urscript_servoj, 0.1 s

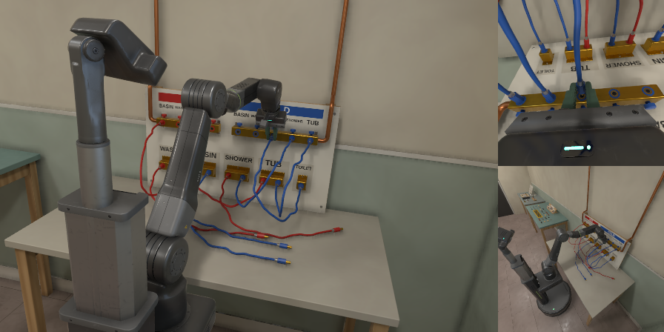R joints 9 37 46 4 67 -10, 739 -160 1139, 49 -1 -87, 1 100 0, 16. Torso joints 397. Base. Camera -701 -380 1531, 92 19 -34, 23 -97 6
servoj([0.1608, 0.6542, 0.8018, 0.0778, 1.1769, -0.1663])
rq_move(217)
set_torso([0.397])
set_base([0.000, 0.000, 0.0000])

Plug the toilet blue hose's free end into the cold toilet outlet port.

servoj([0.1594, 0.6672, 0.7807, 0.0771, 1.1820, -0.1581])
rq_move(255)
set_base([0.000, 0.000, -0.0001])
